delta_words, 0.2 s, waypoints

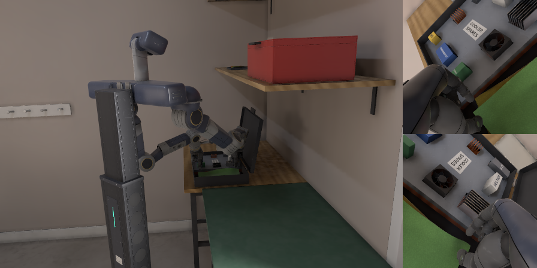R 176 651 1781, 0 99 -11, -15 11 98, 13, tips 15 27 124, 15 67 125, 6 43 74, -10 40 66, -21 39 59. L -32 652 1766, 3 99 -11, -11 -11 -99, 13, tips 15 -27 124, 15 -67 125, 6 -44 74, -10 -41 65, -21 -39 59. Base. Camera 721, -1 25 97, 100 4 0

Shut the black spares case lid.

R up 12 near 1 tipaway 1t500500500i500500500m500500500r500500500l500500500 L up 12 near 1 tipaway 1 close 1t500499500i500500500m500500500r500500500l500500501 B500500500
